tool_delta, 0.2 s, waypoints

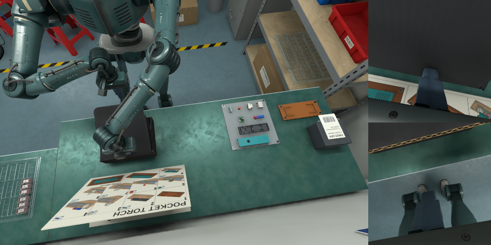R -292 691 393, 1 99 -11, -99 0 -15, 0. L -243 726 145, 0 100 -1, 99 0 15, 0. Base. Camera 819, -1 94 35, 100 1 0

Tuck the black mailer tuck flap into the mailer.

R501500501 L498500511500500500501 B500500500
